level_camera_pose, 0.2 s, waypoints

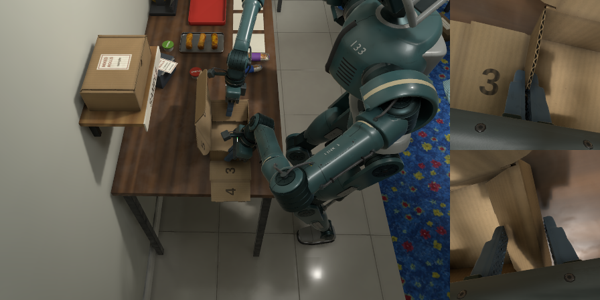R -2 1030 840, -15 98 -15, 2 15 99, 45. L -6 1051 643, -49 87 0, 1 0 100, 3. Base. Camera 1078, -1 84 54, 100 2 0
R500758460485598485502515599045 L498763411451587500501500600003 B500500500

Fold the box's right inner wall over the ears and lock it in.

R500762460484599497502504600045 L499763411451587501501500600005
